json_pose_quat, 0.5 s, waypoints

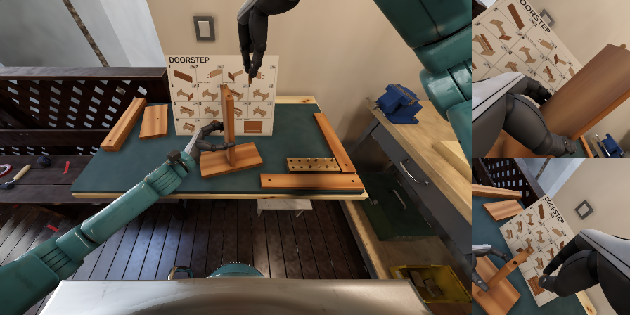R 488 -32 366, 0 0 -100, 90 43 0, 0, tips 15 38 124, 16 56 126, 7 44 64. L 498 28 164, 26 -97 0, -97 -26 0, 68, tips 17 -5 125, 21 -88 125, 4 -88 125. Base. Head 0 52. Camera 135 0 509, 62 0 -78, 0 -100 0
{"right": {"position": [0.488, -0.032, 0.366], "rotation": [0.002, -0.535, -0.845, 0.000], "gripper": 0.000, "thumb": [0.015, 0.038, 0.124], "index": [0.016, 0.056, 0.126], "middle": [0.007, 0.044, 0.064]}, "left": {"position": [0.498, 0.028, 0.164], "rotation": [0.430, 0.562, -0.430, 0.561], "gripper": 0.068, "thumb": [0.017, -0.005, 0.125], "index": [0.021, -0.088, 0.125], "middle": [0.004, -0.088, 0.125]}, "base": [0.000, 0.000, 0.000], "head": [-0.002, 0.899]}

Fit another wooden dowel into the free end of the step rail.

{"right": {"position": [0.488, 0.006, 0.348], "rotation": [0.000, -0.535, -0.845, -0.001], "thumb": [0.016, 0.045, 0.122], "index": [0.017, 0.050, 0.123], "middle": [0.007, 0.044, 0.063]}, "left": {"position": [0.497, 0.029, 0.166], "rotation": [0.430, 0.561, -0.431, 0.560], "gripper": 0.054, "thumb": [0.020, -0.051, 0.115], "index": [0.021, -0.059, 0.121], "middle": [0.004, -0.072, 0.123]}, "head": [0.000, 0.897]}
